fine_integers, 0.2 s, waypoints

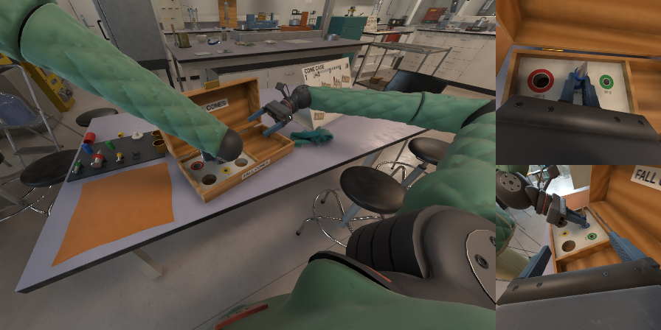R 606 -350 142, 3 93 -36, 100 -3 0, 110. L 625 -166 65, 75 0 -66, 0 -100 -1, 15. Base. Head -29 43. Camera 132 -46 464, 64 -35 -68, -48 -88 0
60646,-35012,14225,-15045,-14515,-10318,11000,62455,-16611,6495,-28611,7,-12840,1479,0,0,0,-5013,7440

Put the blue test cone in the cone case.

60654,-35009,14228,-15041,-14518,-10325,11000,62422,-16518,6343,-28605,8,-12854,28,-1,1,-1,-5013,7440
